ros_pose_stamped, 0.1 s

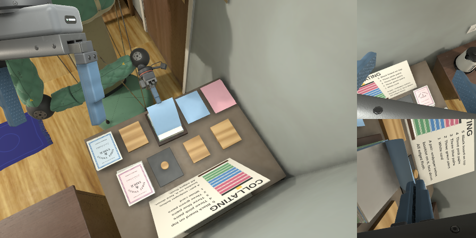R 552 37 955, 91 -23 -34, 33 -9 94, 1. L 760 -241 1591, 62 -38 -69, -67 -71 -21, 110. Base. Camera 946 -195 1859, -28 25 -93, 64 77 2
right_pose: {position: {x: 0.5518, y: 0.0371, z: 0.9552}, orientation: {x: 0.647, y: 0.503, z: 0.353, w: 0.452}}
right_gripper: {position: 0.0014}
left_pose: {position: {x: 0.7602, y: -0.2412, z: 1.5906}, orientation: {x: 0.838, y: -0.377, z: 0.392, w: 0.049}}
left_gripper: {position: 0.1100}
base: {forward: 0.0000, left: 0.0000, turn_left: 0.000}

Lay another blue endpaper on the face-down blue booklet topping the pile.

right_pose: {position: {x: 0.5519, y: 0.0372, z: 0.9207}, orientation: {x: 0.678, y: 0.527, z: 0.315, w: 0.403}}
right_gripper: {position: 0.0000}
left_pose: {position: {x: 0.7601, y: -0.2412, z: 1.5907}, orientation: {x: 0.838, y: -0.377, z: 0.392, w: 0.049}}
base: {forward: 0.0000, left: 0.0001, turn_left: 0.000}
